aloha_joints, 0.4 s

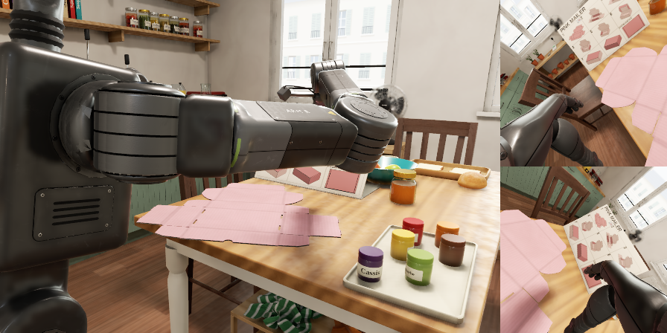R joints 94 26 -64 68 68 -70 -1, 696 -128 181, 12 -9 -99, 79 61 4, 96, tips 15 -12 123, 21 106 124, 4 106 125, -13 107 122, -28 104 102. L joints 57 41 -16 109 44 -104 25, 546 306 158, 0 0 -100, -100 0 0, 96, tips 15 12 123, 21 -106 124, 4 -106 125, -13 -107 122, -28 -104 102. Torso joints 179. Base. Camera -186 -553 353, 78 58 -22, 60 -80 1
[0.988, 0.720, -0.279, 1.909, 0.763, -1.807, 0.441, 1.00, 0.015, 0.012, 0.123, 0.021, -0.106, 0.124, 0.004, -0.106, 0.125, -0.013, -0.107, 0.122, -0.028, -0.104, 0.102, 1.638, 0.455, -1.122, 1.194, 1.186, -1.219, -0.024, 1.00, 0.015, -0.012, 0.123, 0.021, 0.106, 0.124, 0.004, 0.106, 0.125, -0.013, 0.107, 0.122, -0.028, 0.104, 0.102, 0.179, 0.000, 0.000, 0.000]

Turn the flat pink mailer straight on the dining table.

[0.983, 0.720, -0.280, 1.908, 0.761, -1.802, 0.440, 1.00, 0.015, 0.012, 0.123, 0.021, -0.106, 0.124, 0.004, -0.106, 0.125, -0.013, -0.107, 0.122, -0.028, -0.104, 0.102, 1.638, 0.424, -1.054, 1.117, 1.195, -1.427, 0.064, 1.00, 0.015, -0.012, 0.123, 0.021, 0.106, 0.124, 0.004, 0.106, 0.125, -0.013, 0.107, 0.122, -0.028, 0.104, 0.102, 0.181, 0.000, 0.000, 0.000]
